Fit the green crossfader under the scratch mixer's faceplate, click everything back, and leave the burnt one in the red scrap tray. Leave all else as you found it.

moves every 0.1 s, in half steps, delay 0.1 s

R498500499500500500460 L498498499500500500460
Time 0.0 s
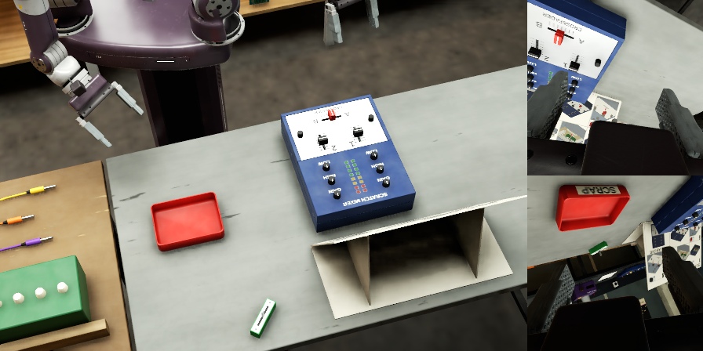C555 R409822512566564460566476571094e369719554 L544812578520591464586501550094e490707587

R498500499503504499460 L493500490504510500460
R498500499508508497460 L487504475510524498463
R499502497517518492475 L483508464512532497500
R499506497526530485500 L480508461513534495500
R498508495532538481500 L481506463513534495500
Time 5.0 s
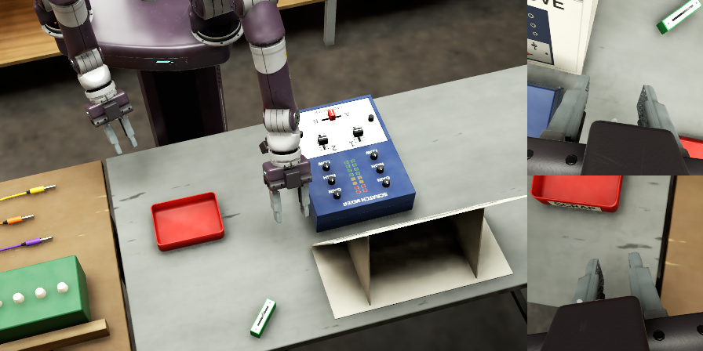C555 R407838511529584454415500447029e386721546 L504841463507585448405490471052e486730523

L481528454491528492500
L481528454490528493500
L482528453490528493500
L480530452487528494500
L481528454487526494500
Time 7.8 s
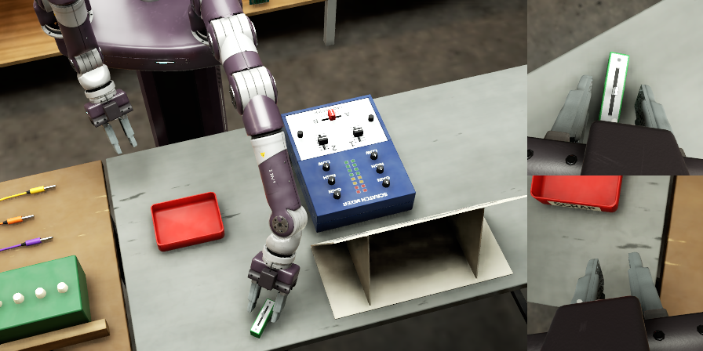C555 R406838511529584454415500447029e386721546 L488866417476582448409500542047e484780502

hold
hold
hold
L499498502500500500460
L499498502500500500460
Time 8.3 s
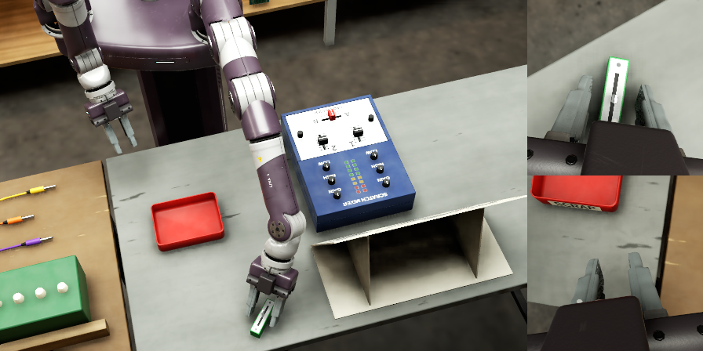C555 R406838511529584454415500447029e386721546 L487867416476582448409500542047e483783502

L498496504500500500473
hold
hold
L497488501
L497476503
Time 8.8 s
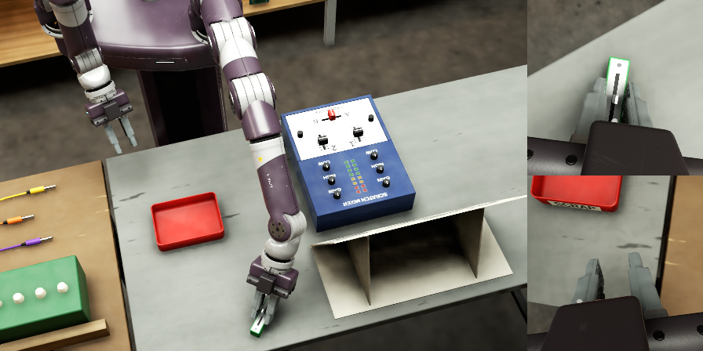C555 R406838511529584454415500447029e386721546 L487867416476582448409500542021e484783502

L486470527498502499500
L470470559
L459466584500504500500
L454462600502506501500
L453462606503510499500
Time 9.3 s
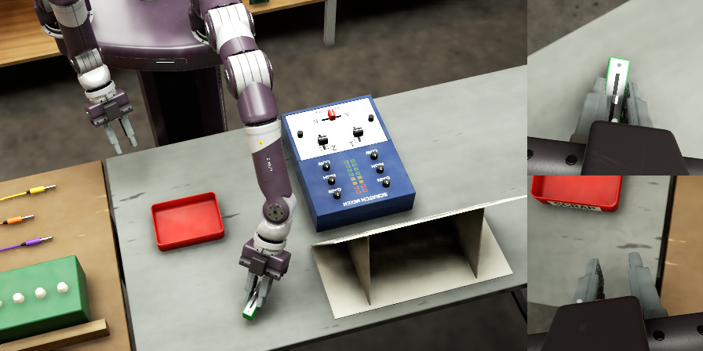C555 R406838511529584454415500447029e386721546 L482860426476581447410501543021e482764503

L455462607503516499500
R497498501500506500500 L460462605504524502500
R497496501500512500500 L468460602503532503500
R497496501500520500500 L479462593501538503500
R497496501498530499500 L488464582502540501500
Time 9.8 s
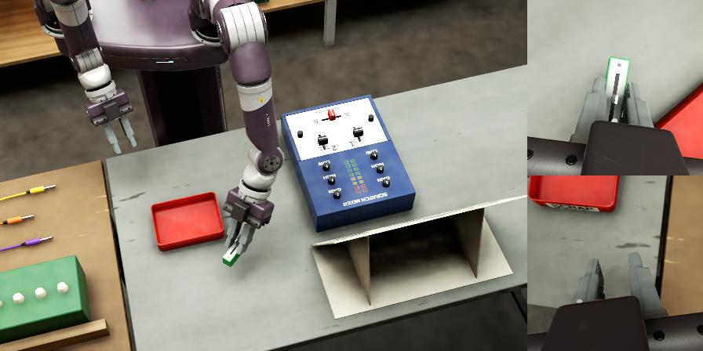C555 R406838511527584453413500451029e387721547 L472850453467582453418501558021e481742511

R496496500498536499500 L492468573502540501500
R496494500500536500500 L494470569501540503500
R495494502500536500500 L495470566501540503500
R495496502499538502500 L496470564502538501500
R493496501499538502500 L496476553500532500500
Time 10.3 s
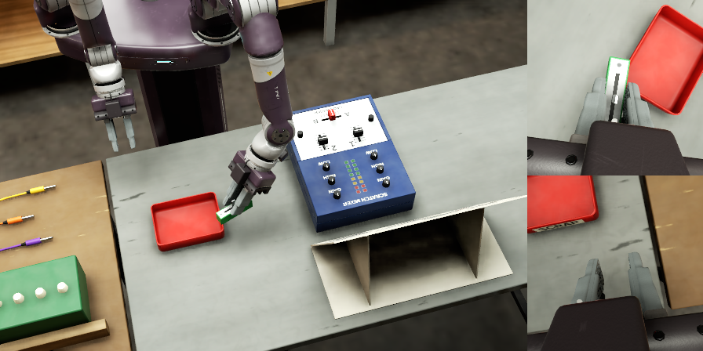C555 R406837511511584447402501480029e393720550 L470841472452582467444501583021e486732519

R495496502500536500500 L499484537500522500500
R497496503500528500500 L498492519502512501500
R497498503500518500500
R497498503500510500500 L497498503
R497498503
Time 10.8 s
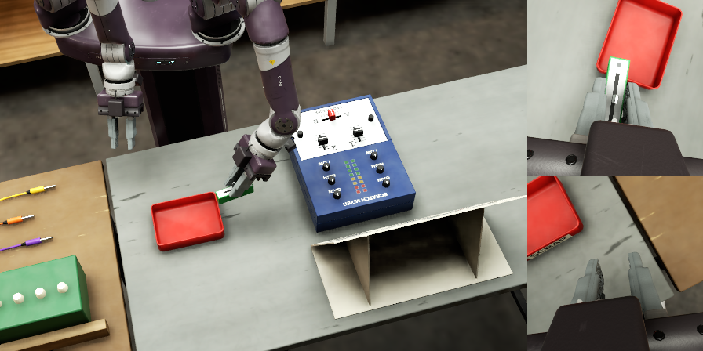C555 R405836511495584446400500510029e399720552 L470838480448582477459500591021e487729522

hold
hold
hold
L499498502 B499504502
B497511506
B494520511
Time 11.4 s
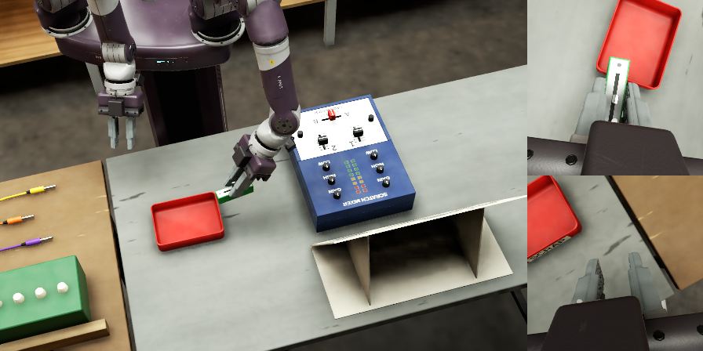C555 R405836511495584446401500510029e400720552 L471838481448582477459500591021e488729522

B490529516
B488538521
B486545525
B483551529
B481556532
